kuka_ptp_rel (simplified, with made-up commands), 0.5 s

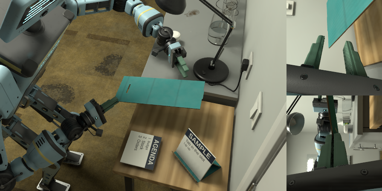R joints 34 29 -43 127 18 -9 -94, 424 1 856, 61 78 13, 21 0 -98, 2. L joints 109 52 -89 89 -10 15 173, 680 176 923, 60 -78 -17, -1 21 -98, 34. Torso joints 335. Base. Camera 739 -750 1807, -17 64 -75, 97 26 1

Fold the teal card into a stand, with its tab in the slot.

R: PTP_REL {A1 0.04, A2 -0.01, A3 0.03, A4 0.08, A5 0.01, A6 -0.10, A7 0.01}
R: GRIP(0.3)
L: PTP_REL {A1 -13.05, A2 -3.27, A3 14.50, A4 -3.40, A5 6.46, A6 3.23, A7 -14.64}
